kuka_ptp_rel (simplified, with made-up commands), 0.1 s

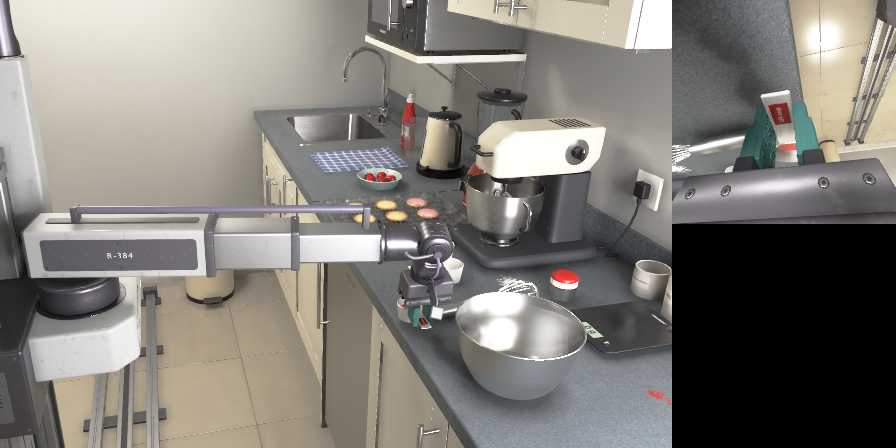R joints 12 133 133 10 -92 -100, 703 -103 974, 0 17 -99, -100 3 0, 21. Torso joints 684. Base. Camera 223 -1155 1658, 25 89 -39, 96 -26 2

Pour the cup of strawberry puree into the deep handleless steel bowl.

PTP_REL {A1 0.06, A2 0.0, A3 0.0, A4 0.21, A5 -0.05, A6 -0.05}
GRIP(0.0)
SET_torso({t1 9.9})
